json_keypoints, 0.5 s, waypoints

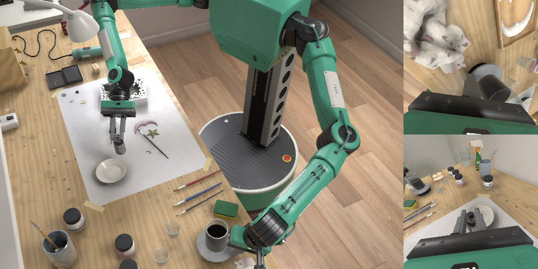R 728 -60 936, 67 57 -48, 65 -76 0, 19. L 747 468 849, 12 -34 -93, 52 -78 35, 0. Camera 1183 724 1915, -50 -44 -75, -67 75 0
{"right": {"points": [647.4, -128.3, 993.9, 714.9, -45.2, 936.3, 740.5, -75.0, 936.5]}, "left": {"points": [732.0, 508.4, 960.9, 752.0, 459.8, 852.6, 741.6, 475.4, 845.5]}}

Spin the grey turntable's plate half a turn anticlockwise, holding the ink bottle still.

{"right": {"points": [647.2, -128.5, 994.2, 715.3, -46.1, 936.7, 739.5, -74.4, 936.8]}, "left": {"points": [733.0, 505.7, 955.0, 753.1, 457.1, 846.6, 742.7, 472.6, 839.6]}}
